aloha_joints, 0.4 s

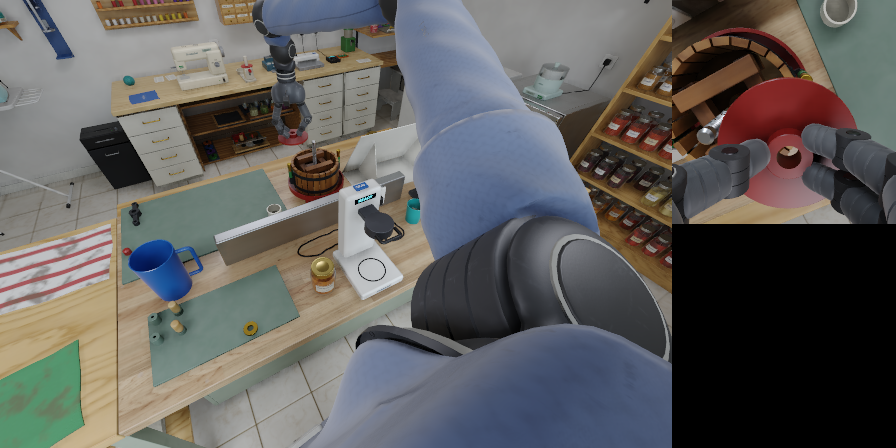R joints 114 47 -133 63 -74 24 62, 884 -666 289, 0 -2 -100, 75 66 -1, 22, tips 0 -22 175, 15 22 177, -15 24 177. Torso joints 900. Base. Head -47 46. Camera 114 -69 806, 47 -50 -73, -73 -68 0
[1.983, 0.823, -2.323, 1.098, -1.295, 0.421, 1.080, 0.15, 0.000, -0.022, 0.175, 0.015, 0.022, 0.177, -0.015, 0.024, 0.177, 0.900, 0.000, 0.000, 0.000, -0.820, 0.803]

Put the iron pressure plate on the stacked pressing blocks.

[1.992, 0.843, -2.325, 1.113, -1.298, 0.412, 1.073, 0.05, 0.000, 0.011, 0.159, 0.015, -0.005, 0.165, -0.015, -0.005, 0.165, 0.901, 0.000, 0.000, 0.000, -0.819, 0.803]
